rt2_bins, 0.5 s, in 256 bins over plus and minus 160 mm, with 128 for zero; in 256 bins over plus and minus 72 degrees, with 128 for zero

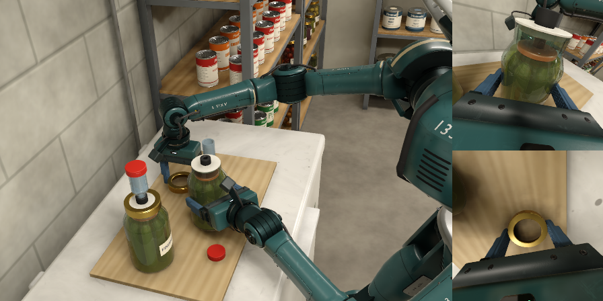R 623 -263 27, 1 0 -100, 95 -32 1, 73. L 540 -125 93, 55 -80 -22, -82 -57 0, 93. Base. Camera 465 723 797, 3 -82 -57, -100 0 -5

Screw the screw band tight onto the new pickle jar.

0 126 132 160 128 128 143 108 128 128 128 128 128 128 64 128 128 128
